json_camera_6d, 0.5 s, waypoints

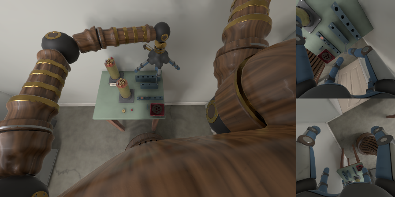R 666 -84 486, 0 43 90, -93 34 -16, 195, tips 0 -110 179, 109 0 179, 0 109 179, -109 0 179. L 63 -190 777, 0 43 90, -8 -90 43, 27, tips 0 24 178, 145 0 158, 0 -23 179, -146 0 158. Base. Camera 832, 0 -42 -91
{"right": {"position": [0.666, -0.084, 0.486], "rotation": [0.372, 0.840, -0.396, -0.928, 0.336, -0.158], "gripper": 0.195, "thumb": [0.000, -0.110, 0.179], "index": [0.109, 0.000, 0.179], "middle": [0.000, 0.109, 0.179], "ring": [-0.109, 0.000, 0.179]}, "left": {"position": [0.063, -0.190, 0.777], "rotation": [-0.997, 0.072, -0.033, -0.079, -0.901, 0.427], "gripper": 0.027, "thumb": [0.000, 0.024, 0.178], "index": [0.145, 0.000, 0.158], "middle": [0.000, -0.023, 0.179], "ring": [-0.146, 0.000, 0.158]}, "base": [0.000, 0.000, 0.000]}

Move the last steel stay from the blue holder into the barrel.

{"right": {"position": [0.666, -0.084, 0.486], "rotation": [0.372, 0.840, -0.396, -0.928, 0.336, -0.159], "gripper": 0.195, "thumb": [0.000, -0.110, 0.179], "index": [0.109, 0.000, 0.179], "middle": [0.000, 0.109, 0.179], "ring": [-0.109, 0.000, 0.179]}, "left": {"position": [0.064, -0.185, 0.788], "rotation": [-0.866, 0.453, -0.211, -0.500, -0.784, 0.367], "gripper": 0.027, "thumb": [0.000, 0.024, 0.178], "index": [0.145, 0.000, 0.158], "middle": [0.000, -0.023, 0.179], "ring": [-0.146, 0.000, 0.158]}, "base": [0.000, 0.000, 0.000]}
